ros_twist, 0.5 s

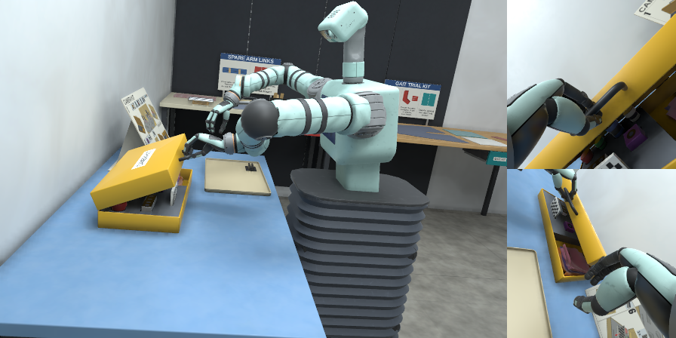R 454 -224 181, 11 9 -99, 75 65 15, 28, tips 12 19 104, 18 60 105, 4 60 105. L 530 73 153, 66 -1 -75, -75 1 -66, 0, tips 13 -39 102, 18 -45 104, 4 -42 103. Base. Camera 452 1312 488, -9 -96 -28, -99 6 11

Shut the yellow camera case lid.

right_twist: {linear: {x: 0.000, y: 0.000, z: 0.000}, angular: {x: 0.00, y: 0.00, z: 0.00}}
right_gripper: {position: 0.029}
right_thumb: {thumb_x: 0.000, thumb_y: 0.000, thumb_z: 0.000}
right_index: {index_x: 0.000, index_y: 0.000, index_z: 0.000}
right_middle: {middle_x: 0.000, middle_y: 0.000, middle_z: 0.000}
left_twist: {linear: {x: -0.013, y: 0.000, z: -0.046}, angular: {x: 0.00, y: 0.00, z: 0.00}}
left_gripper: {position: 0.000}
left_thumb: {thumb_x: 0.000, thumb_y: 0.000, thumb_z: 0.000}
left_index: {index_x: 0.000, index_y: 0.000, index_z: 0.000}
left_middle: {middle_x: 0.000, middle_y: 0.000, middle_z: 0.000}
cmd_vel: {linear: {x: 0.000, y: 0.000}, angular: {z: 0.000}}
